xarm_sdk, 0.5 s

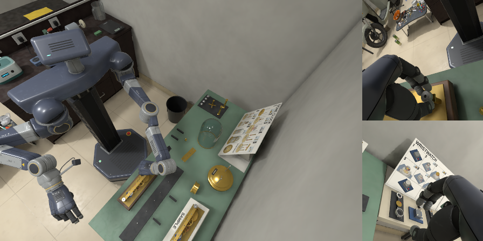R 435 -421 258, 35 -21 -91, 89 -22 39, 34, tips 14 22 124, 24 71 125, 6 71 125, -10 40 66, -21 39 59. L 500 -86 92, -1 -1 -100, 94 34 -1, 14, tips 16 -30 125, 24 -58 125, 6 -60 126, -10 -42 58, -21 -41 53. Base. Camera 774 -260 1108, -27 46 -85, 80 59 7
right.set_servo_cartesian([435.0, -421.0, 258.1, 157.0, 6.4, 73.2])
right.set_gripper_position(300)
right.move_thumb(14.5, 22.4, 124.0)
right.move_index(23.7, 71.3, 125.3)
right.move_middle(6.1, 71.3, 124.8)
right.move_ring(-10.1, 39.9, 66.0)
right.move_little(-21.2, 39.2, 59.3)
left.set_servo_cartesian([499.7, -85.6, 92.4, -179.5, 0.1, 109.7])
left.set_gripper_position(121)
left.move_thumb(15.7, -30.1, 124.5)
left.move_index(24.0, -58.0, 125.5)
left.move_middle(6.4, -59.5, 125.6)
left.move_ring(-9.9, -42.2, 57.7)
left.move_little(-21.4, -41.2, 52.5)
base.move(0.0, 0.0, 0.0)

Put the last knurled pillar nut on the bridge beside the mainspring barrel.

right.set_servo_cartesian([434.9, -421.7, 257.9, 157.0, 6.3, 73.2])
right.set_gripper_position(301)
right.move_thumb(14.2, 22.2, 124.1)
right.move_index(24.0, 71.2, 125.4)
right.move_middle(6.2, 71.4, 124.8)
right.move_ring(-10.2, 40.0, 65.9)
right.move_little(-21.0, 39.1, 59.4)
left.set_servo_cartesian([500.1, -86.8, 92.4, -179.7, 0.0, 111.9])
left.set_gripper_position(169)
left.move_thumb(15.8, -26.7, 124.7)
left.move_index(23.9, -61.2, 125.5)
left.move_middle(6.5, -62.8, 125.8)
left.move_ring(-9.9, -42.0, 57.2)
left.move_little(-21.0, -41.4, 52.7)
base.move(0.1, 0.1, 0.0)
